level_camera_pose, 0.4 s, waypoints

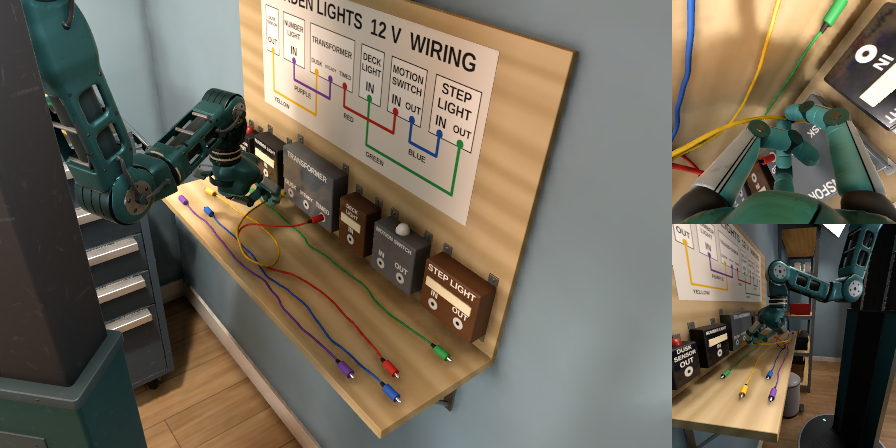R -121 629 1020, 48 79 39, 61 -62 50, 16, tips 0 29 104, 9 5 147, -9 5 147. Base. Camera 690, 2 56 83, 100 -3 0
R470657505548579539561438550016t500500500i500500500m500500500 B500500500

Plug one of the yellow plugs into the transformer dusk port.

R472657507549579537563439547001i490494493m510494493
